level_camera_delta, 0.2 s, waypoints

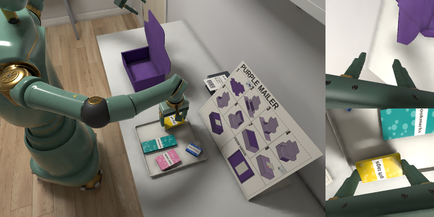R 47 787 556, 0 100 2, -93 1 -37, 89. L -117 580 1119, 78 63 3, -60 76 -24, 60. Base. Camera 828, 0 79 62, 100 0 0

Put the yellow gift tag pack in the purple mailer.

R494452505500499500490 L499499500500499499500 B500500501
